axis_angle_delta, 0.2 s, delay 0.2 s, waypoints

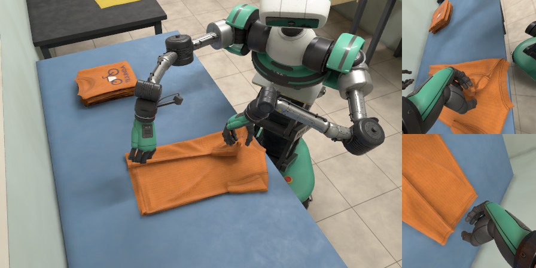R 728 -217 920, 4 -51 -86, 59 71 -39, 25, tips 15 26 124, 21 67 125, 4 67 125, -13 67 121, -28 70 109. L 473 14 865, 12 19 -97, 1 98 19, 33, tips 15 -23 124, 21 -71 125, 4 -71 125, -12 -71 121, -27 -73 109. Base. Camera 1213 332 1753, -57 -37 -73, -54 84 0

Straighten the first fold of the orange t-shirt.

right position: 0.0 0.0 0.0; gripper: 2.6; thumb: 0.0 -0.1 0.0; index: 0.0 0.0 0.0; middle: 0.0 0.0 0.0; ring: 0.0 0.0 0.0; little: 0.0 0.0 0.0
left position: 0.1 0.0 -1.4; rotation: 0.83 -0.54 -0.14 1.7; gripper: 3.3; thumb: 0.0 0.0 0.0; index: 0.0 0.0 0.0; middle: 0.0 0.0 0.0; ring: 0.0 0.0 0.0; little: 0.0 0.0 0.0
base: 0.0 0.0 0.0
